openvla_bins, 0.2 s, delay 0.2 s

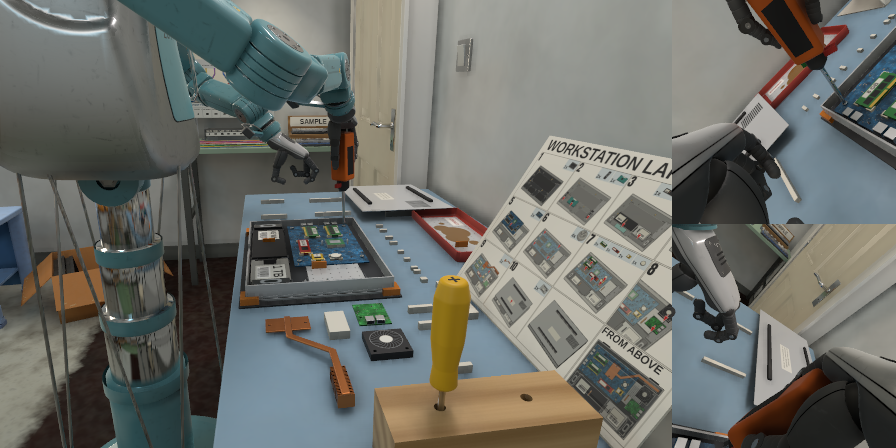R 19 -145 1037, 7 94 33, 30 -33 89, 34, tips 28 20 124, 19 70 125, 3 67 124. L -107 -100 1177, 0 95 30, -100 2 -7, 28, tips 16 -17 107, 16 -77 108, 6 -43 74. Base. Camera 348, 0 -95 -30

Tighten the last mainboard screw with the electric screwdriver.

128 128 128 128 127 128 50 125 128 128 128 128 128 128 128 128 128 128 128 128 128 128 74 128 128 128 128 128 128 128 128 128 128 128 128
